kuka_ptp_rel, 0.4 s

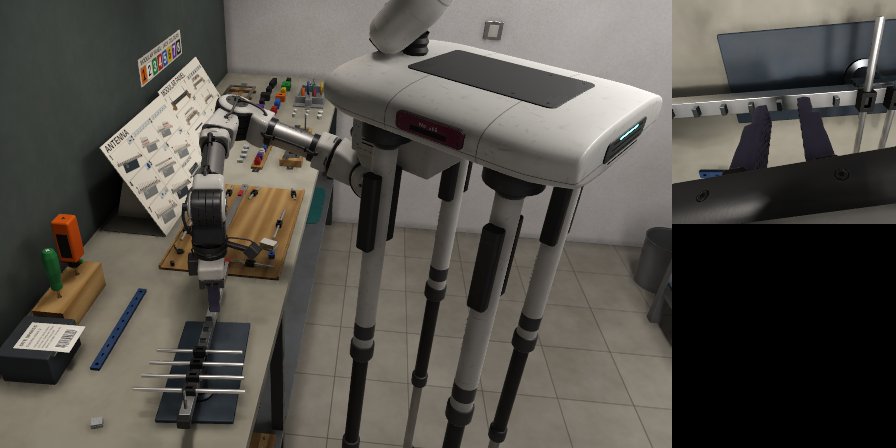R joints -24 106 -90 115 104 -83 87, 296 440 150, 0 1 -100, -78 62 1, 26. Torso joints 678. Base. Camera -476 970 917, 55 -64 -53, -74 -67 4

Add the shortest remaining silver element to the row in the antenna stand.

PTP_REL {A1 16.00, A2 -1.32, A3 5.03, A4 12.11, A5 0.38, A6 -1.88, A7 -16.11}
